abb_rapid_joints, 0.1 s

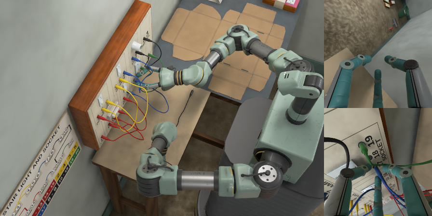R joints 64 36 -80 116 17 -69 -29, 631 -63 201, 91 34 -25, -43 72 -54, 28, tips 0 -26 149, 17 10 146, -17 10 146. L joints 87 26 -119 106 125 -138 47, 438 286 51, -1 72 -69, 0 69 72, 36, tips 0 26 147, 23 -13 147, -22 -13 147. Torso joints 365. Base. Camera 155 766 1660, 20 -45 -87, -91 -41 0
T_ROB_R: MoveAbsJ [63.7,36.1,-79.8,115.8,16.9,-69.0,-29.1], vmax, fine, tool0;
T_ROB_R: g_MoveTo 27.7;
T_ROB_R: Set_thumb [0.0,-25.5,148.8];
T_ROB_R: Set_index [17.2,9.9,146.5];
T_ROB_R: Set_middle [-17.4,10.3,146.3];
T_ROB_L: MoveAbsJ [86.6,26.0,-119.0,105.7,125.1,-137.5,46.6], vmax, fine, tool0;
T_ROB_L: g_MoveTo 36.1;
T_ROB_L: Set_thumb [0.0,26.2,146.8];
T_ROB_L: Set_index [22.8,-12.8,147.2];
T_ROB_L: Set_middle [-22.2,-13.2,146.8];
Set_torso [364.8];
Set_base [0.0,0.0,0.0];

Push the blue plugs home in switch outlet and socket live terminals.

T_ROB_R: MoveAbsJ [58.6,32.2,-77.5,116.1,10.3,-79.1,-24.3], vmax, fine, tool0;
T_ROB_R: g_MoveTo 24.7;
T_ROB_R: Set_thumb [0.0,-20.9,146.7];
T_ROB_R: Set_index [17.1,9.8,146.4];
T_ROB_R: Set_middle [-17.7,10.1,146.5];
T_ROB_L: g_MoveTo 36.2;
T_ROB_L: Set_thumb [0.0,26.3,146.8];
T_ROB_L: Set_index [22.9,-12.8,147.2];
Set_base [-0.2,0.0,0.0];
